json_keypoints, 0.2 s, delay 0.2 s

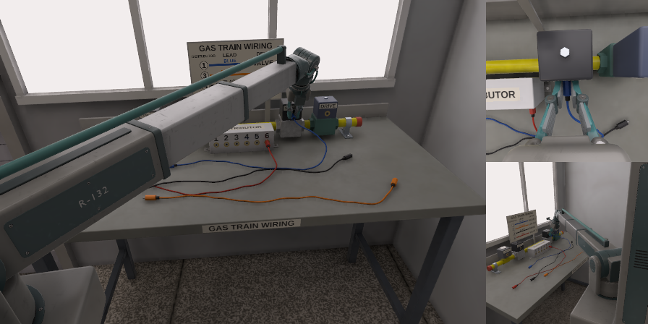R 767 -665 120, 45 -4 -89, -10 -100 0, 14. Base. Camera -258 -321 558, 85 -13 -51, -17 -99 -3
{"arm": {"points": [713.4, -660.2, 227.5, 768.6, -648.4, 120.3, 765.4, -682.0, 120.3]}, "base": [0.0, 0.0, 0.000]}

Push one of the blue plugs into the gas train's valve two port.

{"arm": {"points": [712.4, -659.9, 227.6, 768.1, -643.1, 120.3, 763.8, -686.8, 120.3]}}
